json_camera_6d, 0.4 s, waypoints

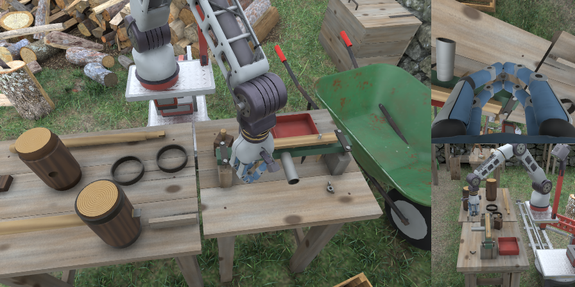R 88 72 691, 2 63 78, -89 37 -27, 0, tips 19 -7 146, 18 8 146, -18 7 147, -18 -8 146. Base. Camera 739, -3 -63 -78
{"arm": {"position": [0.088, 0.072, 0.691], "rotation": [0.463, 0.682, -0.565, -0.886, 0.374, -0.275], "gripper": 0.000, "thumb": [0.019, -0.007, 0.146], "index": [0.018, 0.008, 0.146], "middle": [-0.018, 0.007, 0.147], "ring": [-0.018, -0.008, 0.146]}, "base": [0.000, 0.000, 0.000]}

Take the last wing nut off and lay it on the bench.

{"arm": {"position": [0.090, 0.132, 0.760], "rotation": [0.134, 0.765, -0.630, -0.991, 0.119, -0.066], "gripper": 0.000, "thumb": [0.018, 0.009, 0.138], "index": [0.018, -0.016, 0.133], "middle": [-0.018, -0.019, 0.132], "ring": [-0.018, 0.016, 0.133]}, "base": [0.000, 0.000, 0.000]}
